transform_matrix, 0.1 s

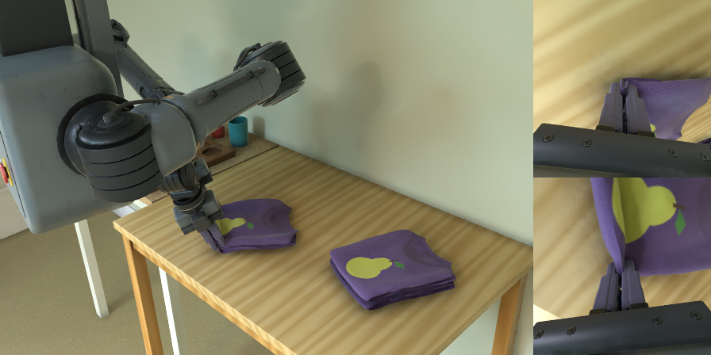R 293 34 26, 36 -2 -93, 88 -33 34, 8. L 344 170 26, 31 -19 -93, 88 -33 36, 8. Base. Camera -162 -980 777, 45 76 -47, 85 -53 -5
right matrix: 0.313 0.880 0.357 0.293 0.944 -0.329 -0.017 0.034 0.102 0.342 -0.934 0.026; gripper: 0.008
left matrix: 0.374 0.875 0.307 0.344 0.925 -0.327 -0.194 0.170 -0.070 0.356 -0.932 0.026; gripper: 0.008
base: 0.000 0.000 0.000

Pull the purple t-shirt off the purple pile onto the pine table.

right matrix: 0.314 0.882 0.353 0.293 0.944 -0.329 -0.016 0.034 0.102 0.338 -0.936 0.026; gripper: 0.023
left matrix: 0.375 0.876 0.305 0.343 0.925 -0.328 -0.193 0.170 -0.069 0.354 -0.933 0.026; gripper: 0.016
